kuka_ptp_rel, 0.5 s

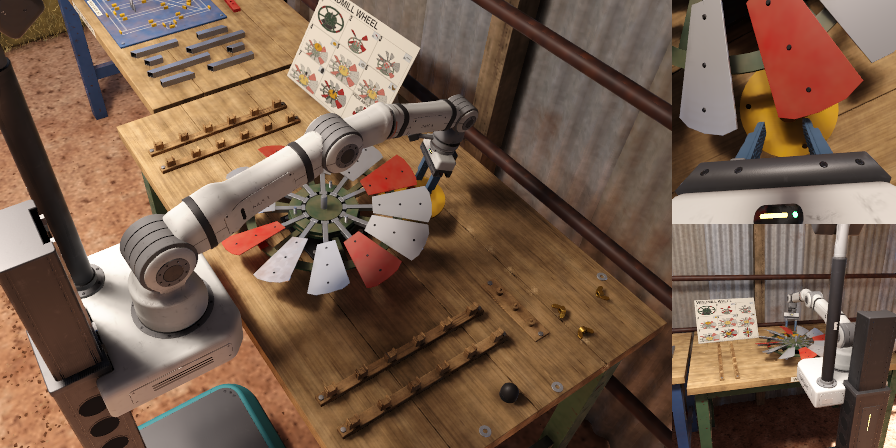R joints -3 74 35 6 86 23, 759 67 54, -26 9 -96, 35 94 0, 52. Torso joints 564. Base. Camera -102 -830 1202, 38 57 -73, 84 -53 2

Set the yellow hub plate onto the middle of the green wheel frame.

PTP_REL {A1 -0.47, A2 1.31, A3 -2.34, A4 0.67, A5 2.25, A6 0.15}
